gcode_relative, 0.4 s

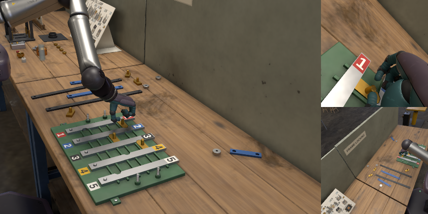R 487 -310 39, 6 -2 -100, 99 13 5, 11, tips 18 28 106, 18 66 108, 6 43 74, -10 40 66, -22 39 60. Base. Camera -24 -1387 702, 47 76 -45, 86 -51 5

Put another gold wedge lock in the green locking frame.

G91 G1 X29.3 Y43.1 Z14.7 A0.0 B0.0 C4.5 S12.4
